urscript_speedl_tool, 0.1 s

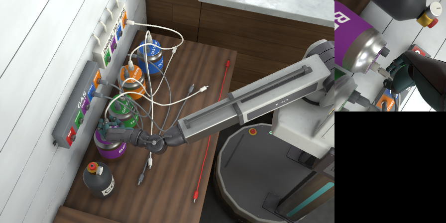R -229 1164 618, -50 10 86, -86 -1 -50, 22, tips 14 28 122, 23 65 123, 6 65 123, -8 29 71, -17 31 60. Base. Camera 2155, 0 87 49, 100 0 0

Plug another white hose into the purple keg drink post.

speedl(in_tool([0.000, 0.000, 0.000, 0.00, 0.00, 0.00]), a=5)
rq_move(195)
set_thumb([0.000, 0.000, 0.000])
set_index([0.000, 0.000, 0.000])
set_middle([0.000, 0.000, 0.000])
set_ring([-0.005, 0.002, 0.015])
set_little([0.002, 0.000, 0.011])
set_base([0.000, 0.000, 0.00])
